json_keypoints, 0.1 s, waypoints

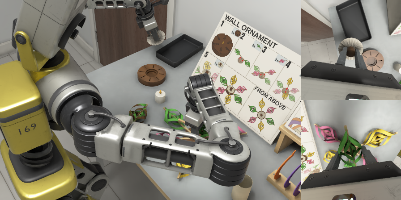R 420 -178 100, 17 2 -99, -91 -38 -16, 63. L 550 304 133, 37 6 -93, -29 -94 -18, 25. Base. Camera -127 -742 974, 38 61 -70, 85 -53 0
{"right": {"points": [400.3, -181.0, 217.9, 457.9, -162.5, 106.4, 382.7, -194.1, 92.9]}, "left": {"points": [506.0, 296.9, 244.0, 543.9, 283.4, 128.7, 557.1, 325.3, 136.8]}, "base": [0.0, 0.0, 0.000]}

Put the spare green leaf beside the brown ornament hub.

{"right": {"points": [435.8, -244.2, 195.5, 477.6, -239.3, 76.6, 400.6, -249.6, 74.5]}, "left": {"points": [506.0, 295.9, 244.4, 547.1, 293.9, 131.2, 553.0, 313.0, 134.9]}, "base": [0.4, 0.2, 0.000]}
